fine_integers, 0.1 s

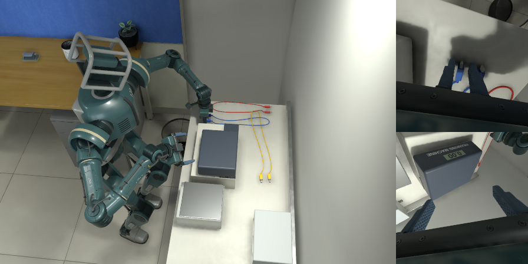R 426 -79 300, 41 69 -59, -53 71 46, 110. L 378 314 19, 0 0 -100, -24 97 0, 26. Base. Camera 823 -989 1680, -22 57 -79, 95 30 -4
42636,-7874,30048,-4891,23116,8745,11000,37847,31382,1928,-3721,31165,53,2557,0,0,0

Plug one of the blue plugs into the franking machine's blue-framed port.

42619,-7868,30053,-4889,23115,8745,11000,37787,31399,1512,-3715,31171,46,2557,0,-5,0
